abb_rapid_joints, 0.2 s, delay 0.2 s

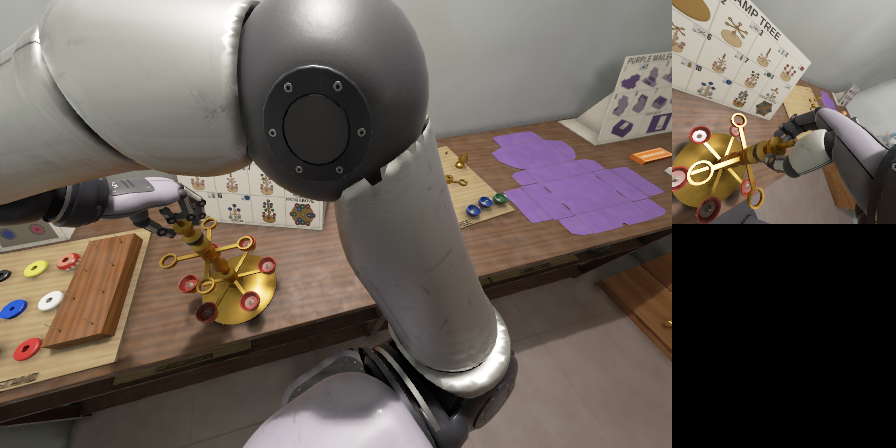R joints 153 -9 55 83 -47 -98 131, 414 64 274, 1 1 -100, 34 -94 0, 23, tips 13 21 104, 20 56 105, 5 56 105, -8 36 48. Torso joints 694. Base. Head -31 54. Camera 113 -37 558, 51 -30 -81, -51 -86 0
MoveAbsJ [152.5,-8.9,55.1,82.8,-46.5,-98.3,130.7], vmax, fine, tool0;
g_MoveTo 22.8;
Set_thumb [12.7,20.8,104.1];
Set_index [19.8,55.8,104.9];
Set_middle [4.7,56.5,105.1];
Set_ring [-8.2,35.7,47.7];
Set_torso [694.4];
Set_base [0.0,0.0,0.0];
Set_head [-30.8,53.9];

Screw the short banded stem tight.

MoveAbsJ [154.1,-4.4,58.4,90.2,-53.2,-91.4,121.4], vmax, fine, tool0;
g_MoveTo 28.4;
Set_thumb [12.5,17.2,104.4];
Set_index [20.1,59.3,105.5];
Set_middle [4.6,59.6,104.7];
Set_ring [-8.1,35.0,47.5];
Set_base [0.1,0.0,0.0];
